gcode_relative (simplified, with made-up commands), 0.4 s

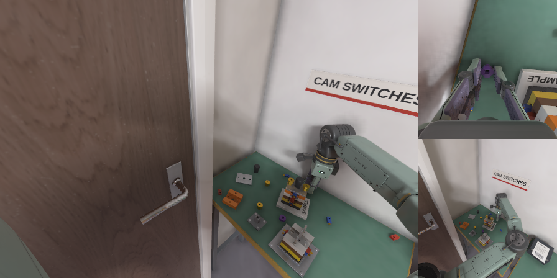R 835 -41 23, 4 0 -100, -100 -7 -4, 21. Base. Camera 231 48 548, 70 46 -55, 54 -84 0

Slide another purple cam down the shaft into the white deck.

G91 G1 X0.0 Y-0.3 Z10.7 A0.0 B0.0 C0.0 S15.5
